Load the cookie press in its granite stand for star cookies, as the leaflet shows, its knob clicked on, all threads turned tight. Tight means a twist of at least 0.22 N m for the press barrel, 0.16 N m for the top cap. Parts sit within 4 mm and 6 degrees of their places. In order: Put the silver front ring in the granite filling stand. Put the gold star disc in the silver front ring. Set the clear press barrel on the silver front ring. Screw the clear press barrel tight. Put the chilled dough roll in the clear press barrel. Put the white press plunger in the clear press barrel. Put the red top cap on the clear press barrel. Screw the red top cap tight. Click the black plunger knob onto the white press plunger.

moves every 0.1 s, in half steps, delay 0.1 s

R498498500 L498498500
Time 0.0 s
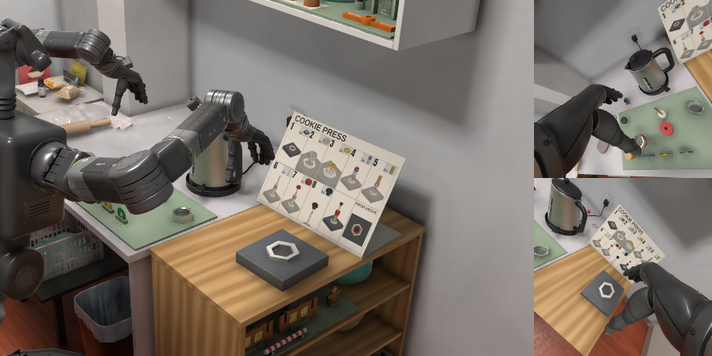C528 R495698628500600500555500583096t515488623i521606624m504606625r487607622l472604602e450661537 L410698715500600500445500417096t515512623i521394624m504394625r487393622l472396602e328664732

hold
Li501500500r500511501l500502501
Li502500500m501500500r500542494l502524507
Li502500500m502500500r502563467l506554496
Lr503550448l507560468
Ll505537455
Ll501510466
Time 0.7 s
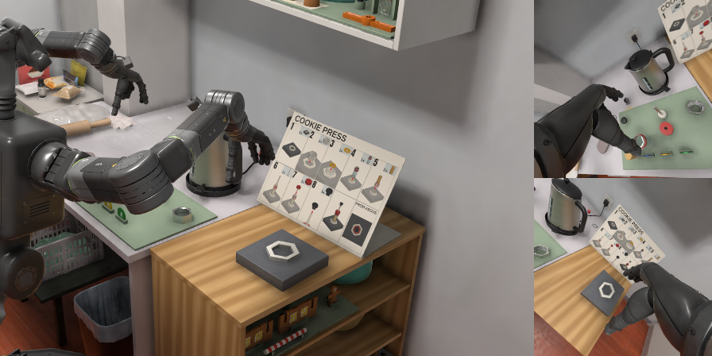C528 R495698628500600500555500583096t515488623i521606624m504606625r487607622l472604602e450661537 L410698715500600500445500417096t515512623i523394624m506394625r490460580l478459585e328664732

Ll500500486
Lr500499495l500499494
hold
Ri501500500r500489501l500498501
Ri502500500m501500500r500458494l502476507
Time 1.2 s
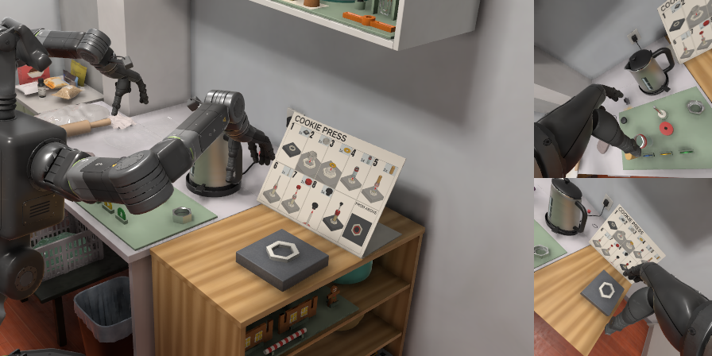C528 R495698628500600500555500583096t515488623i521606624m504606625r487607622l472604602e450661537 L410698715500600500445500417096t515512623i523394624m506394625r490460567l479461560e328664732

Ri502500500m502500500r502437467l506446496
Rm502500500r503451448l507440468
Rl505463455
Rl501490466
Rl500500486
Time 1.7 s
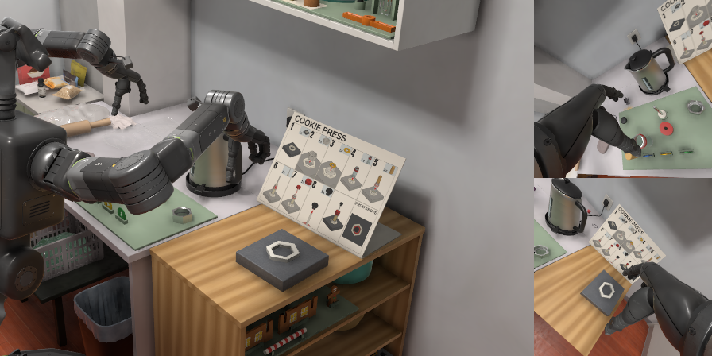C528 R495698628500600500555500583096t515488623i523606624m506606625r490540574l479538576e450661537 L410698715500600500445500417096t515512623i523394624m506394625r490460566l479461560e328664732

Rr500500495l500501494
B499496498
B496486493
B493472486
R503500492 B490460480
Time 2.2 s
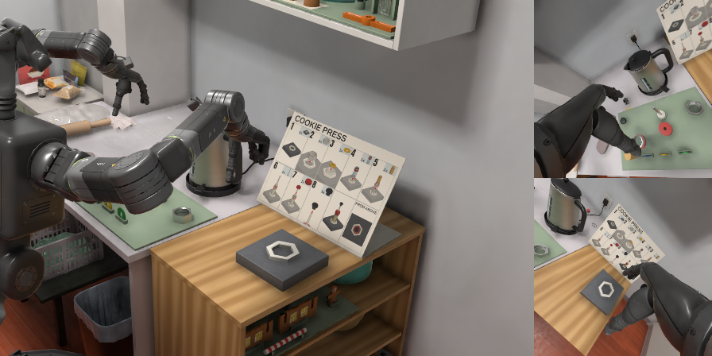C528 R496698626500600499556501583096t515488623i523606624m506606625r490540566l479539560e450661535 L412698714500600500444500417096t515512623i523394624m506394625r490460566l479461560e330664731

B487451476
B485447474
B485447474
B487452476
B490461480
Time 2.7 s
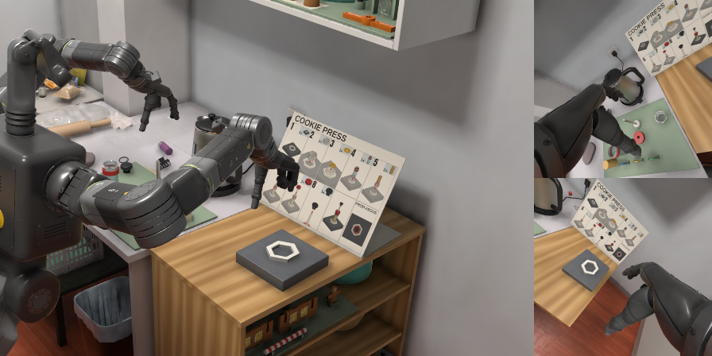C528 R515698589499600500563500577096t515488623i523606624m506606625r490540566l479539560e461661501 L440697684500600500437500423096t515512623i523394624m506394625r490460566l479461560e361663708

B493473486
B497487493
B500493497
B503487496
B506475492
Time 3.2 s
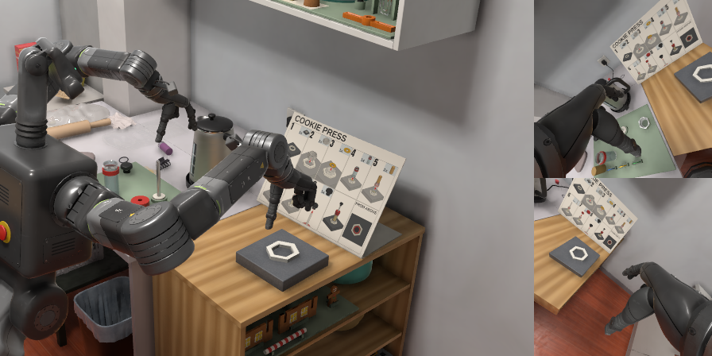C528 R521698576500600500566500575096t515488623i523606624m506606625r490540566l479539560e464661492 L448697674500600500434500425096t515512623i523394624m506394625r490460566l479461560e369664703

B509463488
B511454485
B512447483
B512443482
B513441481
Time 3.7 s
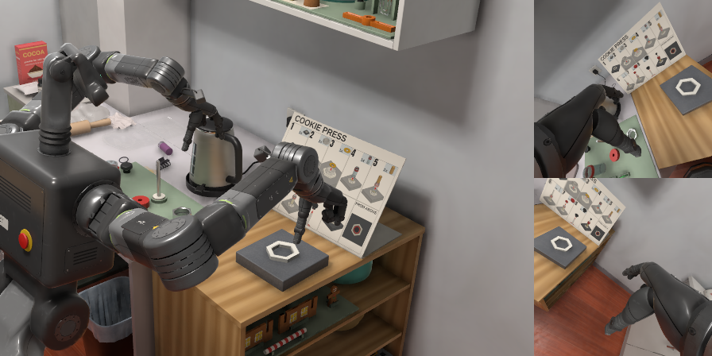C528 R538698560499600500569500572096t515488623i523606624m506606625r490540566l479539560e477661479 L470698661500600500431500428096t515512623i523394624m506394625r490460566l479461560e392663692

B513443482
L496498501 B512446482
B510450484
B509459487
B507470490
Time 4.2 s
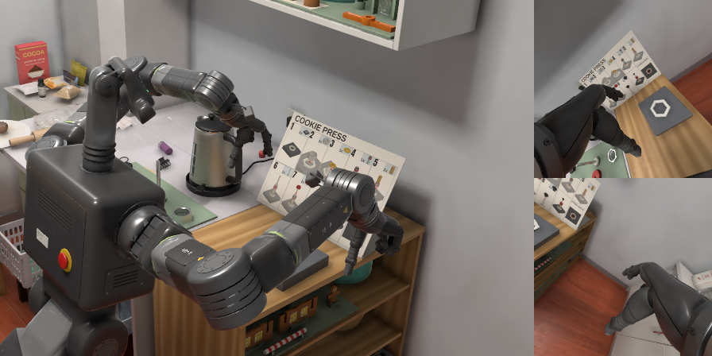C528 R562698534499600500574501568096t515488623i523606624m506606625r490540566l479539560e496661458 L501698640500600500426500433096t515512623i523394624m506394625r490460566l479461560e425664676

B504481494
hold
hold
hold
hold
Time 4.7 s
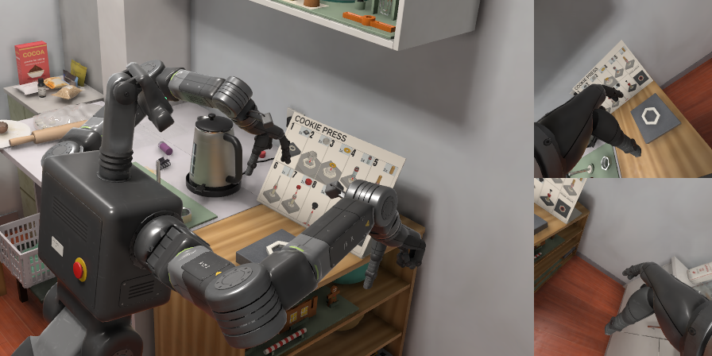C528 R568698526500600500575500566096t515488623i523606624m506606625r490540566l479539560e501661451 L509698633500600500425500434096t515512623i523394624m506394625r490460566l479461560e434664671

hold
hold
hold
hold
hold
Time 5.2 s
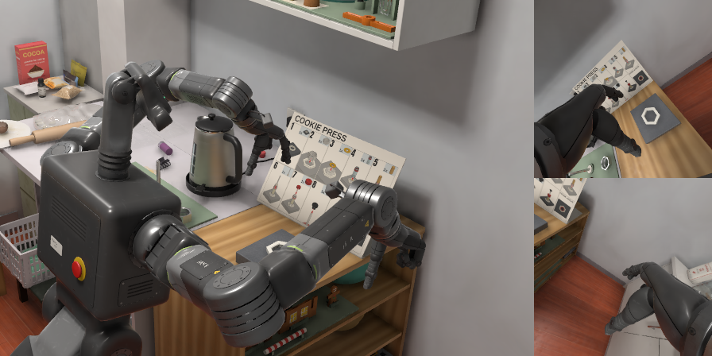C528 R569698526499600500575500566096t515488623i523606624m506606625r490540566l479539560e501661451 L510698633500600500425500434096t515512623i523394624m506394625r490460566l479461560e434664671

hold
hold
L486510512500502500500t500497501i500506501m500503500
L474524527500506500500t500491501i500512501m500509500
L457544547500510500500t500488501i501512501m500512500
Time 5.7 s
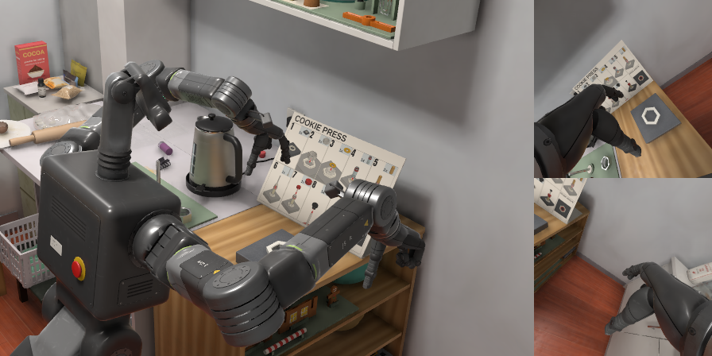C528 R569698526499600500575500566096t515488623i523606624m506606625r490540566l479539560e501661451 L508699634500600500424500435096t515511624i523399625m506396625r490460566l479461560e431665673

L446556557500512500500t500492500i501505500m500511500
L437566564500514500500t500496500i500503500m500505500
L434568566500516500500t500496500
L434568568500516500500t500488501i499506500m500505500r500500498l500500498e392552536
L436568568500516500500t500496500i500501500m500502500r500500499l500500499e387550527
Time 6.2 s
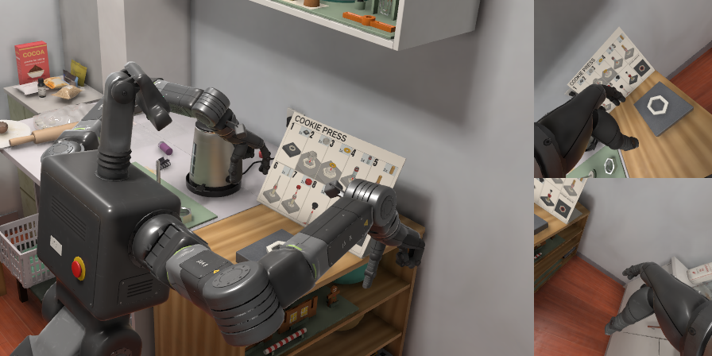C528 R568698526499600500575500566096t515488623i523606624m506606625r490540566l479539560e501661451 L496712646500600500418500443076t515499624i524408626m506407625r490460566l479461560e415676682

L436568568498516500500t500502500i500499500m501500500r500500501e385546516
L436568566498516500500r500500501l500500501
L436566568500514500500m500499500
L434568568500514500500
L434568568500514500500
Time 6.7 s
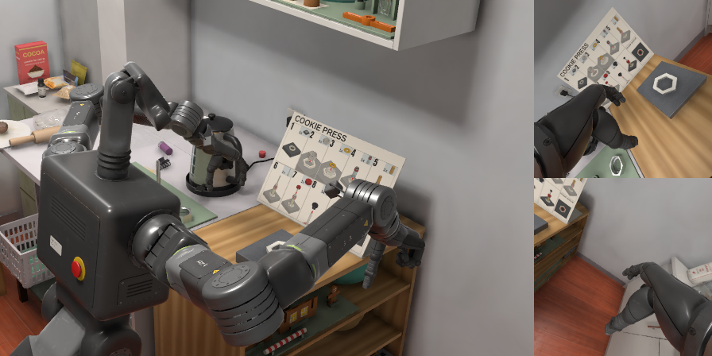C528 R568698526499600500575500566096t515488623i523606624m506606625r490540566l479539560e501661451 L481729663500600500411500454073t515497625i523409626m507409625r490460566l478461559e387687685

L436568568500516500500
L436568568500516500500
L436570568500516500500
L436570568500514500500
L436568568500514500500
